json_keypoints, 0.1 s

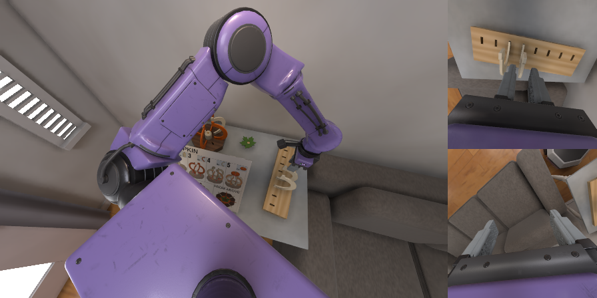R 261 -559 520, 0 0 -100, 0 100 0, 94. L 465 -13 207, 0 0 -100, 96 29 0, 25. Base. Head 40 60. Camera 101 42 760, 38 32 -87, 64 -77 0
{"right": {"points": [261.5, -559.1, 640.4, 261.5, -616.1, 520.4, 261.5, -502.1, 520.4]}, "left": {"points": [465.1, -13.4, 327.0, 486.2, -6.6, 207.0, 443.2, -19.9, 207.1]}, "base": [0.0, 0.0, 0.000], "head": [0.697, 1.049]}

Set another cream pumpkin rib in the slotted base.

{"right": {"points": [261.8, -559.0, 640.3, 261.8, -616.0, 520.3, 261.8, -502.0, 520.3]}, "left": {"points": [465.7, -12.8, 323.0, 486.9, -6.1, 203.0, 443.9, -19.4, 203.1]}}
